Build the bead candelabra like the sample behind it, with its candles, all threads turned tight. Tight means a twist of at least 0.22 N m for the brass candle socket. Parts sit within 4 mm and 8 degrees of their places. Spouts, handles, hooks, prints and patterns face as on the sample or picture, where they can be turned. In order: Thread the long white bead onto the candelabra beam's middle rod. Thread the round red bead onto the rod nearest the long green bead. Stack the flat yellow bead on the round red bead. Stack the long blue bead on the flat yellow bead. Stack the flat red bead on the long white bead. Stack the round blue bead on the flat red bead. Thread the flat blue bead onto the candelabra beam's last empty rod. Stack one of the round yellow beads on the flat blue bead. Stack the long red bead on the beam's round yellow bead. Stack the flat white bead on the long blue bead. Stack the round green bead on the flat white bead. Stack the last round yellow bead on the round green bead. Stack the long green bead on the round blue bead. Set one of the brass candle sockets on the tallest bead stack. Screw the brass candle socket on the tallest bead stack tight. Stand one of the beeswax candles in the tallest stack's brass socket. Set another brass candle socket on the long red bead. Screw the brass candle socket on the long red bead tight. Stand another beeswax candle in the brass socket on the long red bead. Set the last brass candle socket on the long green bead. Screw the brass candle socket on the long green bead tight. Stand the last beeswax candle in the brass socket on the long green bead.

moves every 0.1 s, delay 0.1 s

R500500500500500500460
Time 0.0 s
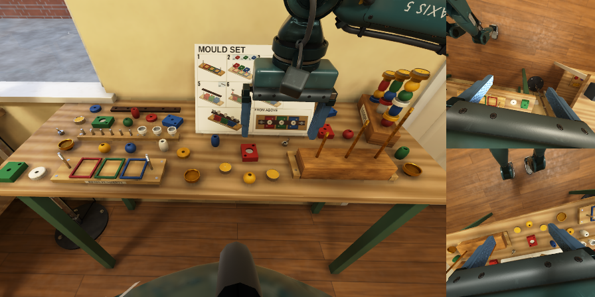C544 R525561323499600500400499504110e595517297 L362549273500600500400500504110e429504305

R498503500499503500460
R496508500498508500460
R493514500496515501460
R491518500494522501460
R492517500494522501464
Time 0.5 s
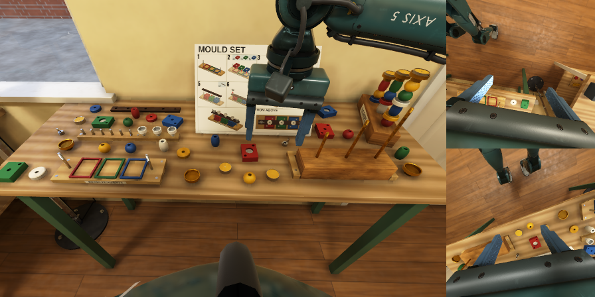C544 R523565323498600496402499519076e594518298 L362549273500600500400500504110e429504305

R494511500495516501500
R496506499497508501500
R499502499499503501500
R500500500
hold
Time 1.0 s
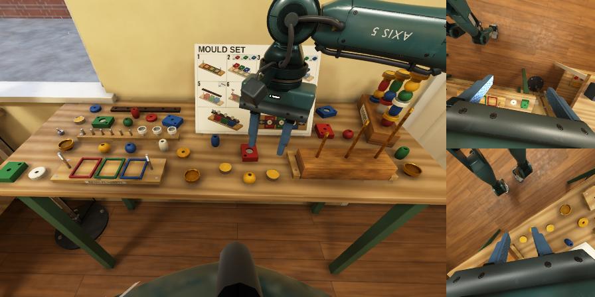C544 R521570323495599490408500539045e592521300 L362549273500600500400500504110e429504305

hold
B501501500
B504505500
B508511501
B513517502
B517522502
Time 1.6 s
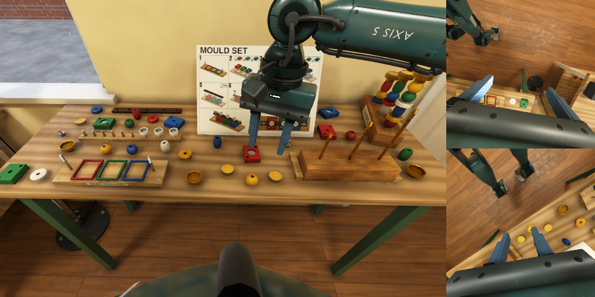C544 R521569323495599491408499539045e593521299 L362549273499600500400499504110e430504304

B521526502
B523530502
B526533503
B528536503
B529538504
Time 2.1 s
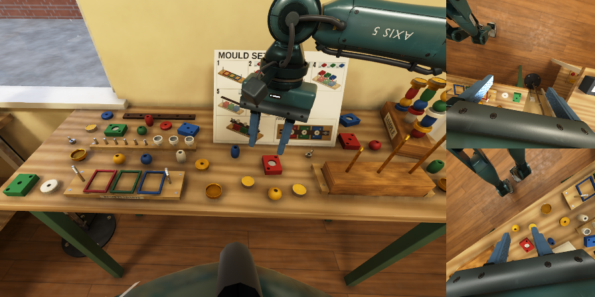C544 R521569323495599491408499539045e594521298 L362549273500600500400500504110e431504304

B529538503
B529538503
B529537503
B528536504
B526533503
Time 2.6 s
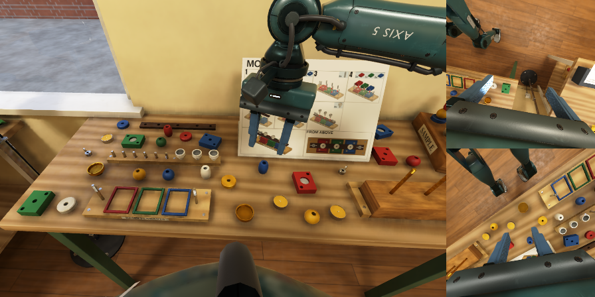C544 R521569323495599490408499539045e595521298 L362549273500600500400500504110e431504303

B523530502
B520526502
B516521502
B513516502
B509511501
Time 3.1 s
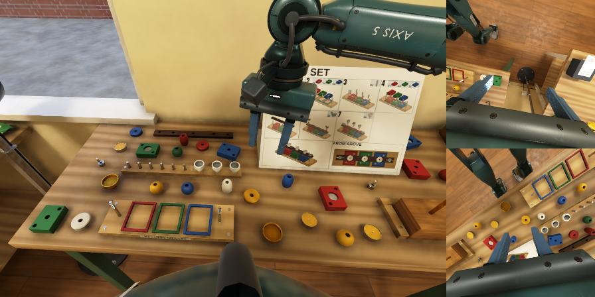C544 R521569323496599490408500539045e594521299 L362549273500600500400500504110e430504304

hold
hold
R501500499
hold
hold
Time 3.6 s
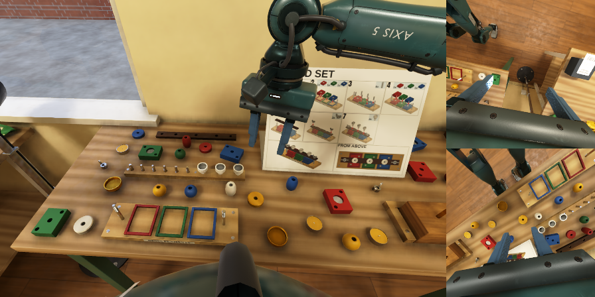C544 R521569323495599491408499539045e592521300 L362549273500600500400500504110e429504305

hold
hold
R498504500499504501500
R495510502497510501500
R491518503495518503500
R488524504493524504500
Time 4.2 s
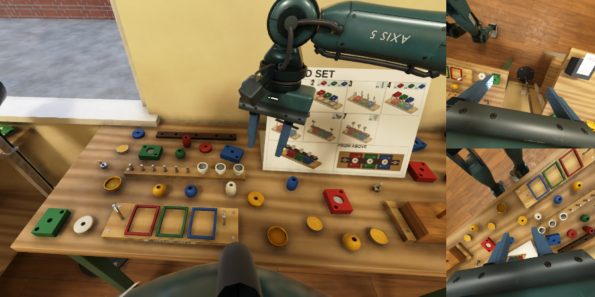C544 R520571323494599489410499544045e592522300 L362549273500600500400500504110e429504305

R488525504493528506500
R487524505494529506500
R488522506495530507500
R488521506495530507500
R489518506496530508500e509510496
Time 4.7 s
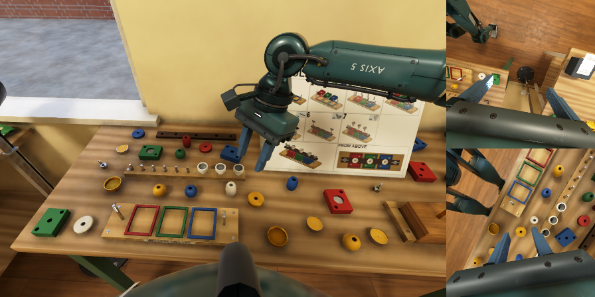C544 R513583325477596484442500581045e593531301 L362549273500600500400500504110e429504305

R489516506497530508500
R490514506499530508500
R491513507499531508500
R492512507500531508500
R493514507501531508500
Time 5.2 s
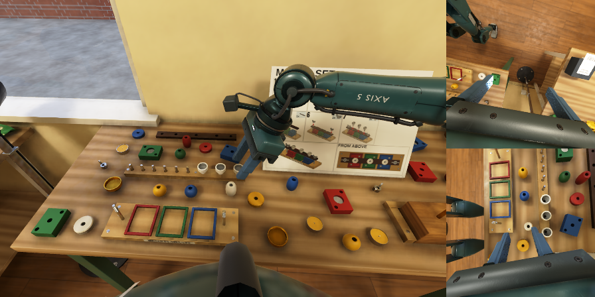C544 R508592329458591497492500600045e599536298 L362549273500600500400500504110e429504305

R493517508502530508500
R494520508502530507500
R495526507502526506500
R496529506502521505500
R498525504502513503500e497515501
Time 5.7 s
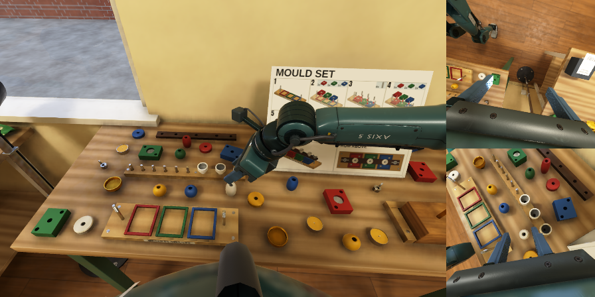C544 R505601333452585523543500590045e601541297 L362549273500600500400500504110e429504305

R499517501501506502500e496510501
R500509500e499504500
R500504500500501500500
hold
hold
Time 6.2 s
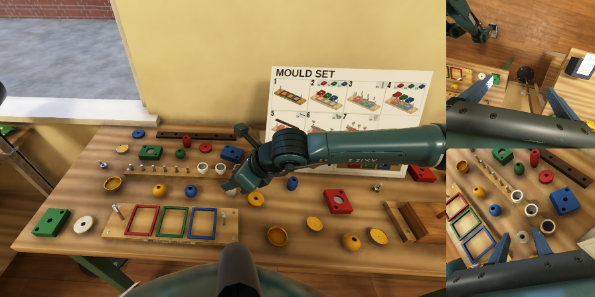C544 R504610333452583530554500584045e600546297 L362549273500600500400500504110e429504305

hold
R501501501
R501503501
R501508500
R500512500
R500515500
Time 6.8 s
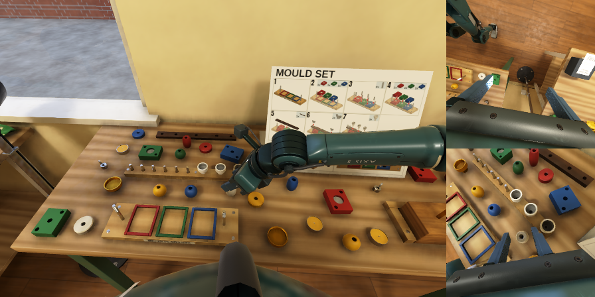C544 R504611334453583530554500584045e600547297 L362549273500600500400500504110e429504305

R500515500
R500513500
R500511499
R500507499
R500504500
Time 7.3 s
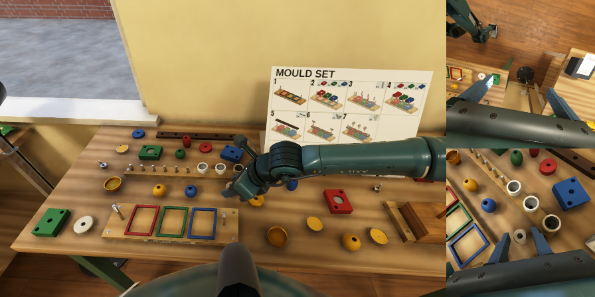C544 R504618333453583530554500584045e599551297 L362549273500600500400500504110e429504305

hold
R500501500
R500500500500500500479
hold
hold
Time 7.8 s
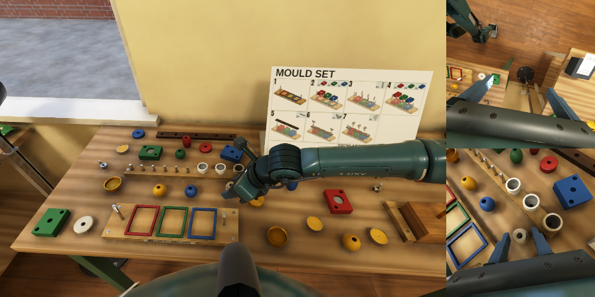C544 R504619333453583530554500584041e599552297 L362549273500600500400500504110e429504305

hold
hold
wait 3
R501491500
R503480499
R509465498500502500500e512477496
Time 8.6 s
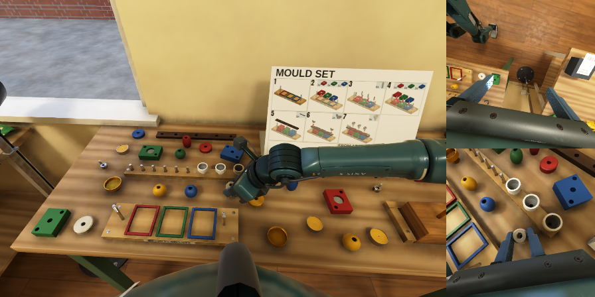C544 R504618333453583530554500584028e599551297 L362549273500600500400500504110e429504305

R517455496500504500500e518472491
R529454493500506500500e529472481
R540462490500507500500e535477472
R549472488500509500500
R553480487500510500500
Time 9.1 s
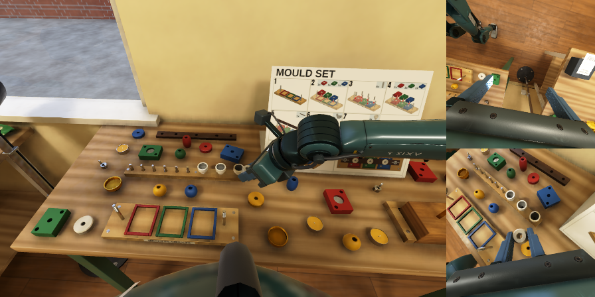C544 R516598331455583534561500580028e611539289 L362549273500600500400500504110e429504305

R555485486499511499500
R556488486499511499500
R556489486500511500500
R556488486500511500500
R556488485500511500500
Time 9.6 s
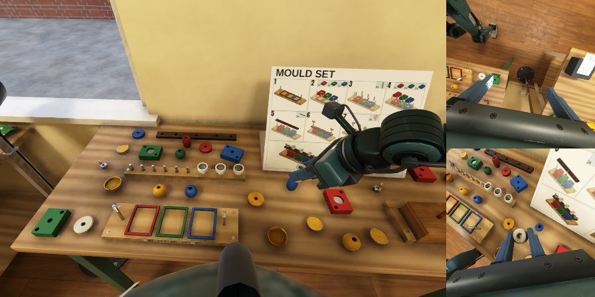C544 R544589324462583542575500567028e630536263 L362549273500600500400500504110e429504305

R556488485499511499500
R556487485499511499500
R556487485500511500500
R556487485500511500500
R556486485500512500500e494510449
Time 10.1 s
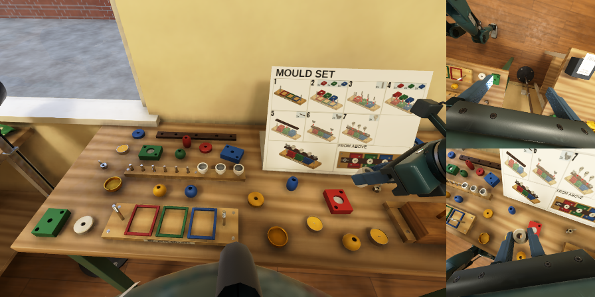C544 R573583316471583548586500551028e636538231 L362549273500600500400500504110e429504305

R556486485499512500500e492513456
R555486484499511500500
R555486484500511499500
R555486484500511499500
R555485483500511500500e490508476
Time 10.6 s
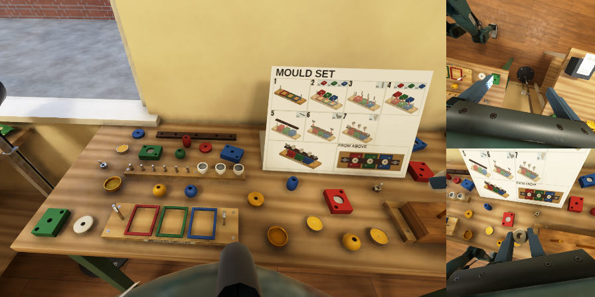C544 R602575308482583553595500532028e632543208 L362549273500600500400500504110e429504305

R555485483499511500500e492509482
R555485483500512500500e493506486
R553486484500512499500e495503491
R551490488500511499500e497501494
R545495494500509500500e501498502
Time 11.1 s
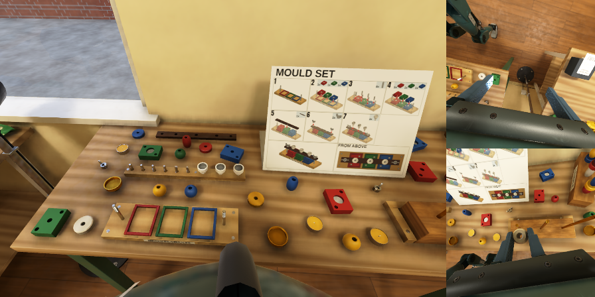C544 R631567300493583556599500512028e628546198 L362549273500600500400500504110e429504305

R531502501499506500500e503498505
R515506506500504499500
R505505506500502499500
hold
hold
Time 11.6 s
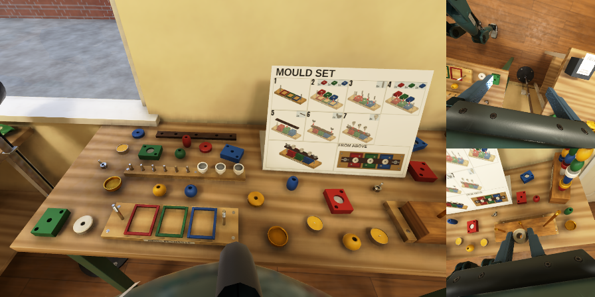C544 R645567300499583556600500502028e629545200 L362549273500600500400500504110e429503305

hold
hold
R499500503
R499500508
R500501515500500499500
R500501520
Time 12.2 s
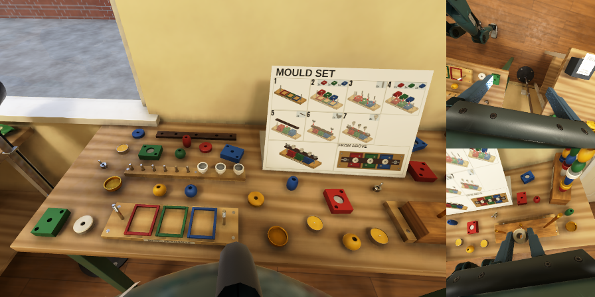C544 R644568302499583556600500502028e630545201 L362549273500600500400500504110e429504305

R499503519499500498500
R499505514
R500507507
R501509502
R500510500
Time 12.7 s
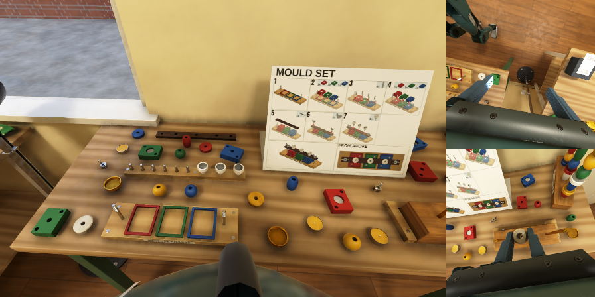C544 R644570309500584555600498502028e632542207 L362549273500600500400500504110e429504305

R499511500
R500514499
R500518499
R500526499e498504496
R500532500
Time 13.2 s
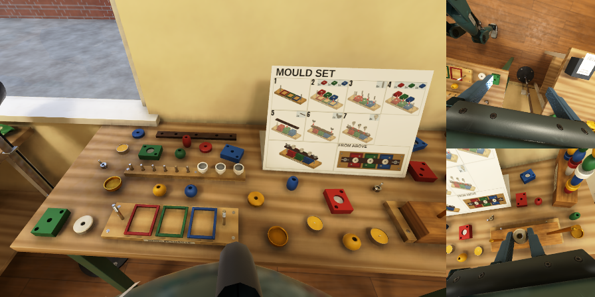C544 R644578309501583555600498502028e632542206 L362549273500600500400500504110e429504305

R500535500
R500536499
R500534500
R500532500
R500527500e501502503
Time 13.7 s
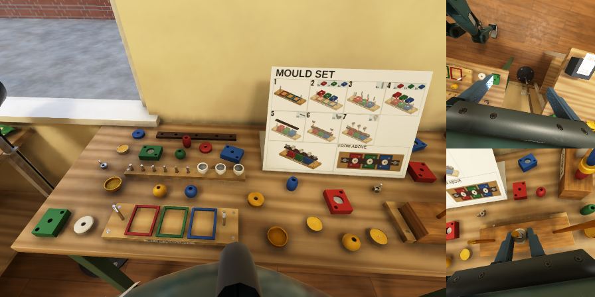C544 R644596309500583555600498502028e631543205 L362550273500600500400500504110e429504305

R500522500
R499514500
R500508500
R500504500
hold
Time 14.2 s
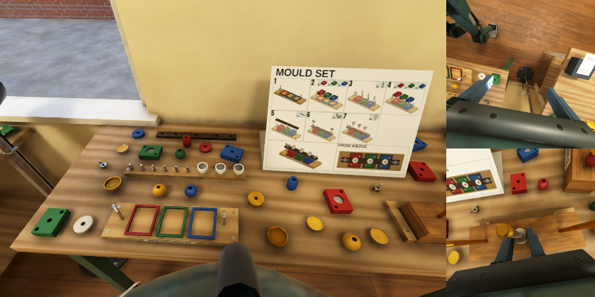C544 R644605309501583555600498502028e632543207 L362549273500600500400500504110e429504305

hold
hold
R500500500500499500517
hold
hold
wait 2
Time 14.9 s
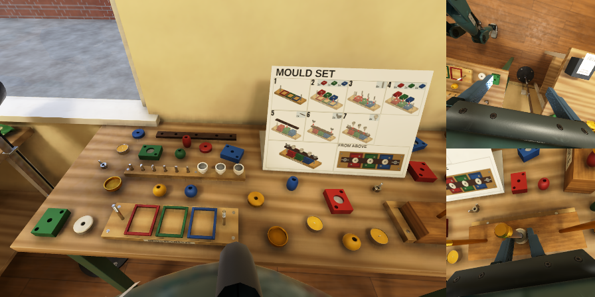C544 R644605309500584555600498503030e632543207 L362549273500600500400500504110e429504305

hold
hold
hold
R500496498
R500488494500501500500
R499478489500502500500
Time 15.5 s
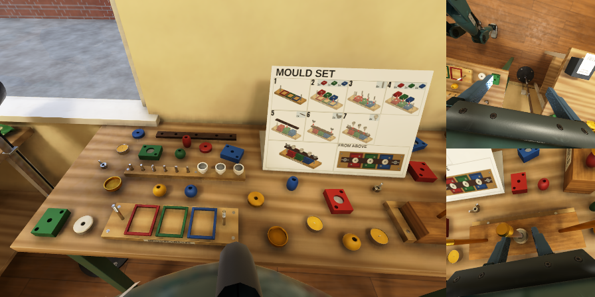C544 R644604309500583555600498503045e632543206 L362549273500600500400500504110e429504305

R499467484500503500500
R499457484501506500506e490504478
R498450488502512500500e492503483
R498451498504518499500e497501495
R499458509504524499500e504498507
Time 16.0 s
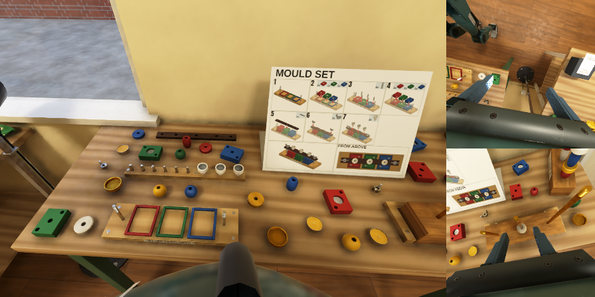C544 R644584302508582556599498489051e628544198 L362549273500600500400500504110e429503305

R504468521505528499500e511494524
R510481531505529499500e515492535
R515493537504529499500e517490547
R520502541503527499500e514491553
R522512540502526499500
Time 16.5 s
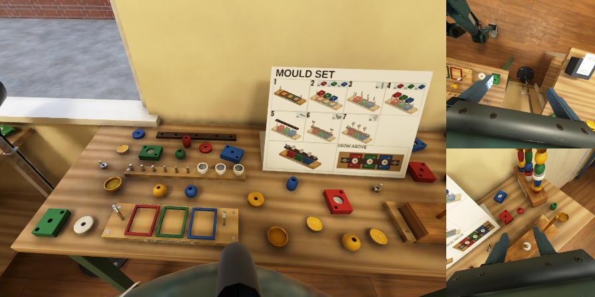C544 R648572316536578551583499444051e633541211 L362549273500600500400500504110e429503305

R523516538502527498500
R522522533502528498500
R520524529502528498500
R519527525502529498500
R518529522501529498500
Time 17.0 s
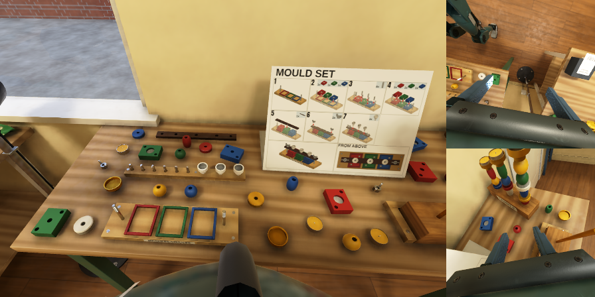C544 R659582334558576530547500412051e636537240 L362549273500600500400500504110e429504305

R516533519501529498500
R515537517501528498500
R512540514500525498500
R509542511500519499500
R506537507500512499500
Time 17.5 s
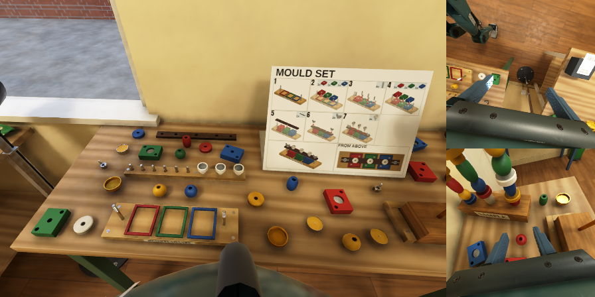C544 R666600343568573500500500400051e627542268 L362549273500600500400500504110e429504305

R504527503500506500500
R501515500
R500506500
R500502499500500500500
hold
